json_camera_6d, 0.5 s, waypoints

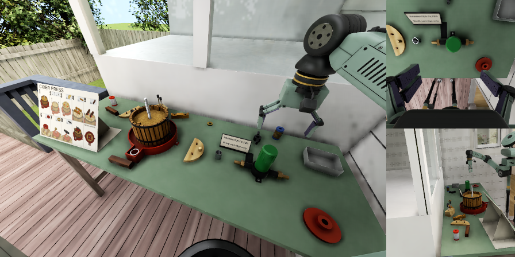R 275 5 436, 0 77 64, 93 24 -29, 120. Base. Head 22 40. Camera 1348, 0 -77 -64
{"arm": {"position": [0.275, 0.005, 0.436], "rotation": [0.377, -0.596, 0.709, 0.926, 0.243, -0.289], "gripper": 0.120}, "base": [0.000, 0.000, 0.000], "head": [0.385, 0.697]}

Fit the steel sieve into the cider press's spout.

{"arm": {"position": [0.240, 0.008, 0.475], "rotation": [0.377, -0.596, 0.709, 0.926, 0.243, -0.289], "gripper": 0.076}, "base": [0.000, 0.000, 0.000], "head": [0.382, 0.697]}
